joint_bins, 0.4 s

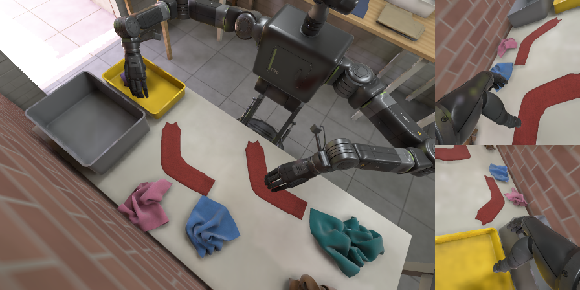R joints 28 82 -14 92 108 -73 -43, 428 -460 162, 0 0 -100, 70 72 0, 90, tips 15 -6 124, 21 99 125, 3 99 125, -13 100 122, -27 99 105. L joints 88 69 -77 123 83 -62 17, 426 210 182, 0 0 -100, -77 64 0, 89, tips 15 5 124, 21 -99 125, 3 -99 125, -12 -99 122, -27 -99 105. Torso joints 266. Base. Camera 764 115 892, -38 -20 -90, -59 80 7

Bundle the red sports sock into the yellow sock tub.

117 137 129 158 127 147 154 238 128 128 128 128 128 128 128 128 128 128 128 128 128 128 128 125 134 129 124 138 132 107 237 128 128 128 128 128 128 128 128 128 128 128 128 128 128 128 128 128 128 128
